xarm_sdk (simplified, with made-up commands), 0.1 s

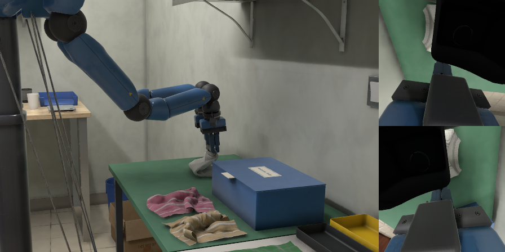R 637 -45 911, 12 3 -99, 98 -16 11, 7. L 654 63 910, 10 -7 -99, -98 15 -11, 3. Base. Camera -39 -1748 1334, 31 93 -18, 95 -32 0
right.set_servo_cartesian([637.5, -44.7, 910.6, 173.6, -3.0, 81.3])
right.set_gripper_position(63)
left.set_servo_cartesian([654.2, 62.6, 910.3, -173.5, -3.3, -99.3])
left.set_gripper_position(28)
base.move(0.0, 0.0, 0.0)

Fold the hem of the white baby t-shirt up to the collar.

right.set_servo_cartesian([655.6, -47.7, 896.2, 171.8, -2.7, 81.4])
right.set_gripper_position(71)
left.set_servo_cartesian([673.0, 60.1, 896.8, -171.8, -2.8, -99.4])
left.set_gripper_position(6)
base.move(0.0, 0.1, 0.0)
